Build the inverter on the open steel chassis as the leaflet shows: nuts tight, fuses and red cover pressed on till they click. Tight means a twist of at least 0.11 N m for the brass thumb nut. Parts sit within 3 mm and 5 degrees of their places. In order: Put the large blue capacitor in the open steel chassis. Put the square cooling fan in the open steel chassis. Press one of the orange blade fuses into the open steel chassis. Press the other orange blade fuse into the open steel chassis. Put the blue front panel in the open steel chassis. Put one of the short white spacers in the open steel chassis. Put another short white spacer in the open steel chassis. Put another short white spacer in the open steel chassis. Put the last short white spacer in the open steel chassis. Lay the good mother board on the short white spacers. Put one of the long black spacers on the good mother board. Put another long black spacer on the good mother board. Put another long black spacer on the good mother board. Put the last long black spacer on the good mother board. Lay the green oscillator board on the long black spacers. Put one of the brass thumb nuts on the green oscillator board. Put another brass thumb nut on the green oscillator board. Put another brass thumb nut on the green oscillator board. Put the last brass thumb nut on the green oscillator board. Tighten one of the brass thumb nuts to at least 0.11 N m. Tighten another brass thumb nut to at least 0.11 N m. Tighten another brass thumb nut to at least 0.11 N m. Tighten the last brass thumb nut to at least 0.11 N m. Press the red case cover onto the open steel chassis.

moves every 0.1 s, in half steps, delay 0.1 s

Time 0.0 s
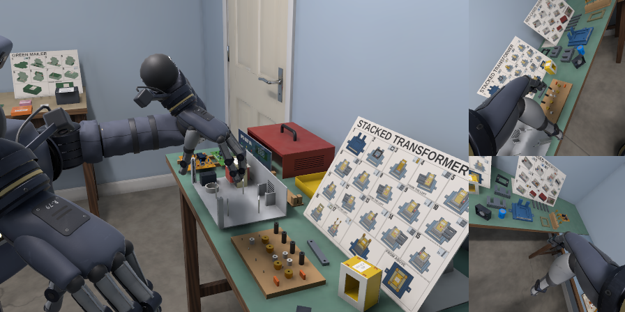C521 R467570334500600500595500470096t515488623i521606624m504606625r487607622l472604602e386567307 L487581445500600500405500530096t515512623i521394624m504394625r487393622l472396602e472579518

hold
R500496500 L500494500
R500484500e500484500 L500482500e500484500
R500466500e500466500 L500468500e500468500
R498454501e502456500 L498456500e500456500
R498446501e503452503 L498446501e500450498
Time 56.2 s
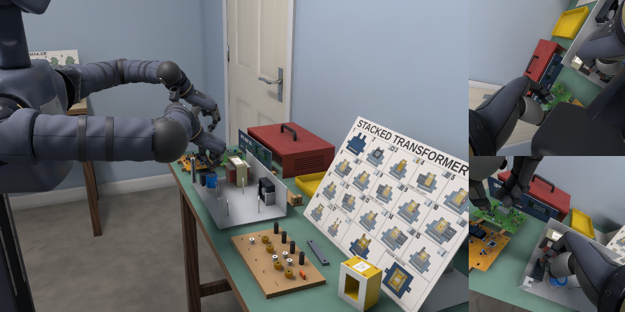C521 R480622553495598521596499528000t515540623i516554625m506545563r490543556l478542551e464567455 L474601584498596529400500492017t515469624i524437626m506438625r490460566l479461560e397562628

R500502500502510499500e495524505
hold
hold
hold
hold
hold
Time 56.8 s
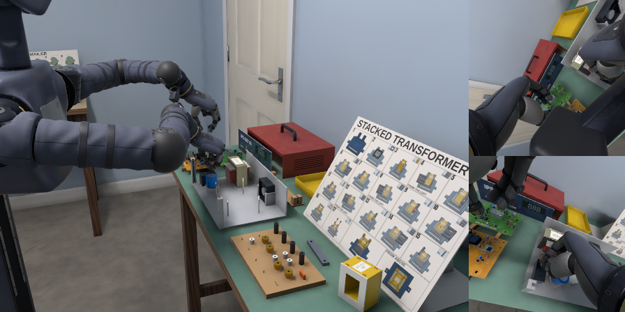C521 R480622553497597524598498520000t515540623i516554625m506545563r490543556l478542551e463572456 L474601584498596529400500492017t515469624i524437626m506438625r490460566l479461560e397562628

R498502500
R498504500
R500504498
R500504498
hold
R498502501
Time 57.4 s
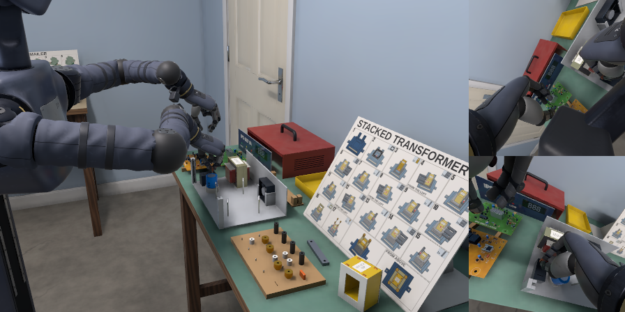C521 R480623553498597524598498520000t515540623i516554625m506545563r490543556l478542551e463573455 L474601584498596529400500492017t515469624i524437626m506438625r490460566l479461560e397562628

R500504502
R500504500
hold
hold
R500510500t506529486i507470483
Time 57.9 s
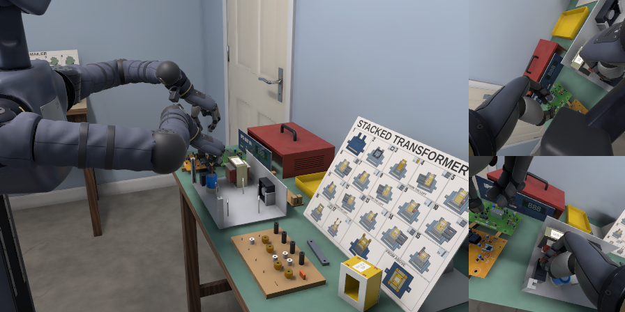C521 R480623553498597524598498520000t515540623i516554625m506545563r490543556l478542551e463573456 L474601584498596529400500492017t515469624i524437626m506438625r490460566l479461560e397562628

R500518500t507534481i508465478
R498524500i508464477e496520501
R498530500t507535481e494528501
R499530504t505534481e494526501
Re495516503
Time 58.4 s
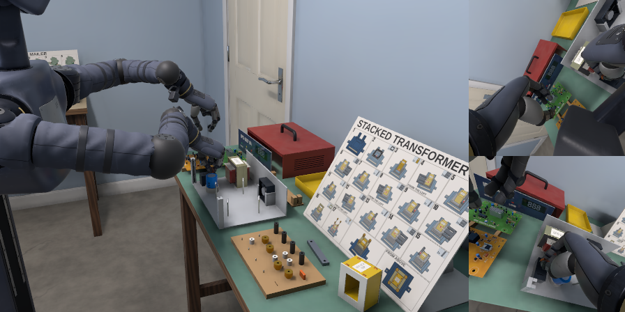C521 R480625553498597525598497520000t515541623i517554625m506545563r490543556l478542551e462576455 L474600583498596529400501492017t515469624i524437626m506438625r490460566l479461560e397562628

L501502504
hold
R497522503
R497514503
R499506504
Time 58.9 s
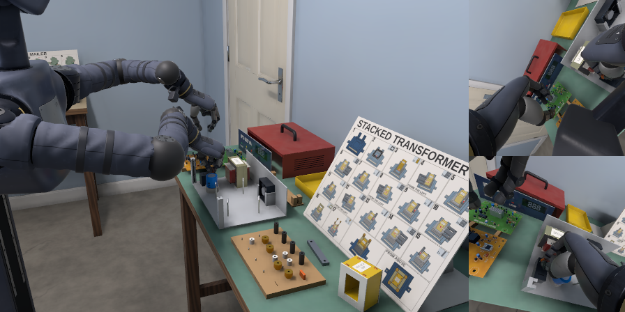C521 R480625553498597524598497520000t514542623i516554625m506545563r490543556l478542551e462576455 L473600584498596529400501492017t515469624i524437626m506438625r490460566l479461560e397562629

R499502504
R498498501
R498498501 L502500499
hold
hold
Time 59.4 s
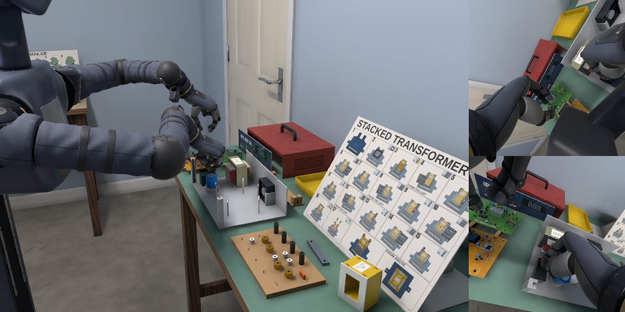C521 R480624553498597524598498520000t513541623i517554625m506545563r490543556l478542551e462576455 L474601584498596529400500492017t515469624i524437626m506438625r490460566l479461560e397562628

hold
R498504500
R498510500
R498520500
R498530500
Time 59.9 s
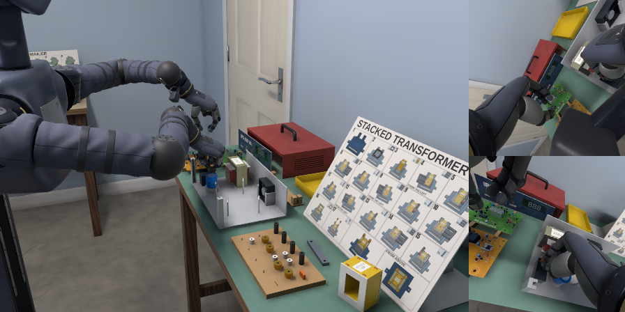C521 R480624553498597524598497520000t513541623i517554625m506545563r490543556l478542551e462576455 L474601584498596529400500492017t515469624i524437626m506438625r490460566l479461560e397562628

R498530501
hold
L503502505
R500528502
R500526502
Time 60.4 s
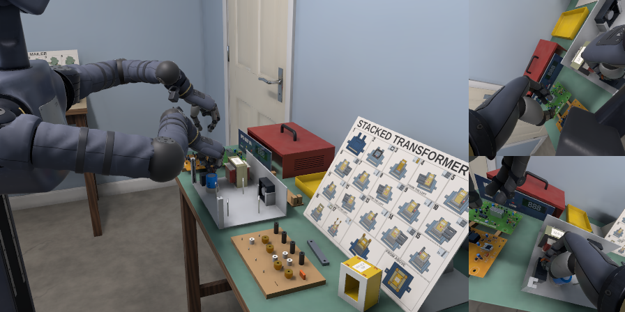C521 R480625553499597525598496520000t513542623i517554625m506545563r490543556l478542551e462577455 L474600584498596529400501492017t515469624i524437626m506438625r490460566l479461560e397562628

R500516502
R500506502e501494504
R500500502
R498496501
R498496500
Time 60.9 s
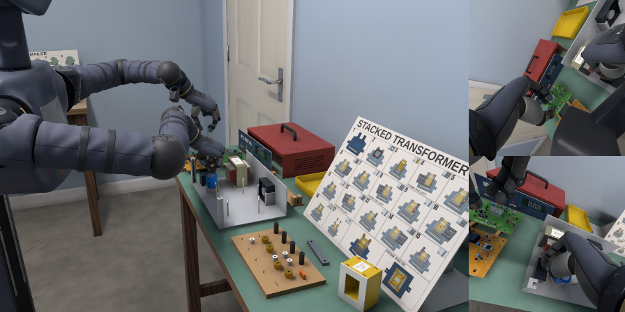C521 R480624553498597524598498520000t513541623i517554625m506545563r490543556l478542551e462576455 L474601584498596529400500492017t515469624i524437626m506438625r490460566l479461560e397562628

hold
R500498500
hold
hold
R500494500
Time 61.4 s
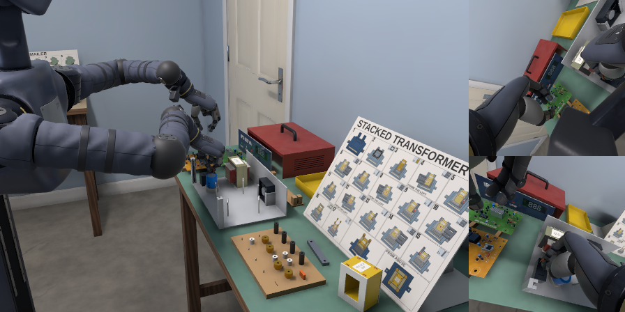C521 R480624553497597524598498520000t513541623i517554625m506545563r490543556l478542551e462576455 L474600584498596529400500492017t515469624i524437626m506438625r490460566l479461560e397562628

R500490500
R500488498
R500488498t510534481
hold
Rt512521488i503484489
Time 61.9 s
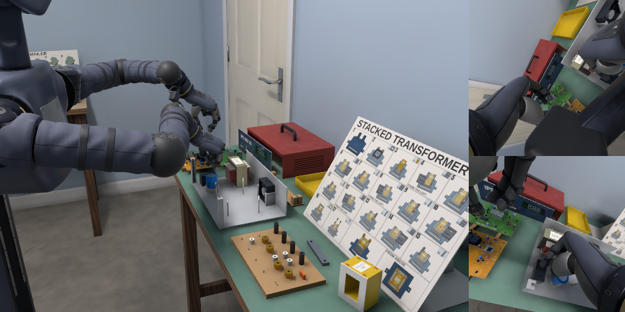C521 R480621553498597524598498520000t509557616i521531614m506546562r490543556l478542551e462575455 L474601584498596529400500492017t515469624i524437626m506438625r490460566l479461560e397562628

Rt510516491i502492495
Ri502491494
Ri503490492
Rt509516491m500499500
Ri502490492
